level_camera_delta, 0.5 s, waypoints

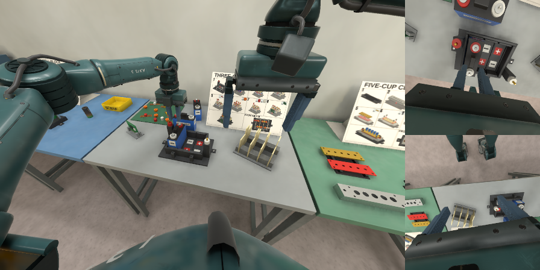R 109 159 221, 0 100 0, -99 0 10, 110. L -120 328 488, 0 100 -1, 97 0 -23, 26. Base. Camera 495, 0 66 75, 100 0 0

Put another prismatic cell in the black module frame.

R500500500 L500500500 B526525430
